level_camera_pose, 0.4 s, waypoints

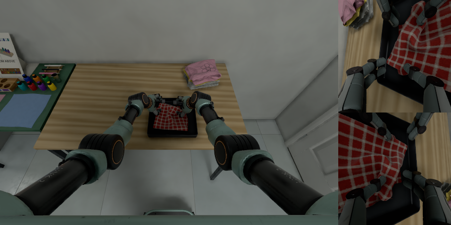R 52 741 562, -38 82 44, 1 -47 88, 36, tips 0 -27 146, 12 26 147, -12 26 147. L -56 737 580, 34 78 52, 5 54 -84, 38, tips 0 28 145, 12 -27 147, -12 -27 147. Base. Head 0 54. Camera 1592, 0 81 58, 100 0 0
R513685391462582544501453588036t500500500i500500500m500500500 L486684395534578552505554416038t500500500i500500500m500500500 B500500500 E500500

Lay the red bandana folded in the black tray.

R513685391463582544501453588042t500497500i500503500m500503500 L486684395534578552505554416042t500502500i500498500m500498500
